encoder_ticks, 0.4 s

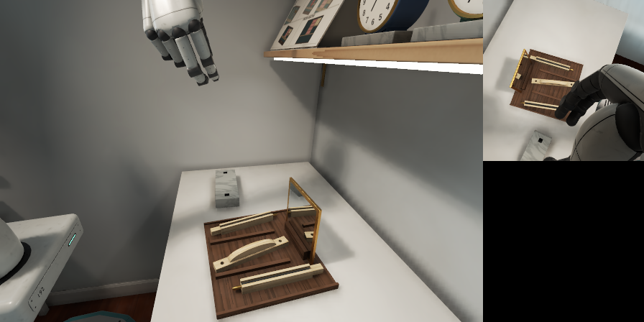R joints -12 3 72 -44 113 80, 596 107 1275, 36 51 -78, -9 -81 -57, 61, tips 22 25 177, 33 107 178, 9 108 177, -14 57 94, -30 55 85. Torso joints 465. Base. Camera 539 -476 1291, 20 88 -42, 97 -23 -2
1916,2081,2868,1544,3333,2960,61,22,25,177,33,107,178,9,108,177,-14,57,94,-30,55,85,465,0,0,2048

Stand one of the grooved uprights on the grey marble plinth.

1853,2054,3049,1513,2989,3007,52,22,28,177,34,102,178,10,103,177,-14,57,94,-30,55,85,465,0,0,2048
